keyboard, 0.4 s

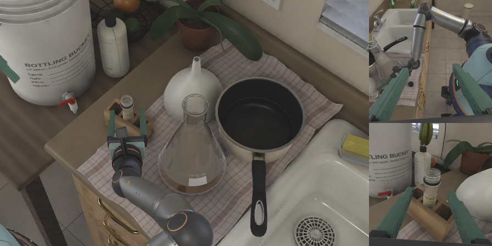R -119 1234 804, -7 28 96, 100 0 7, 62. L -331 898 633, 67 56 -49, -57 -4 -82, 80. Camera 1339, 2 84 54, 100 -2 0

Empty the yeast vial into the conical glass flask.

R> a2 f15 w22
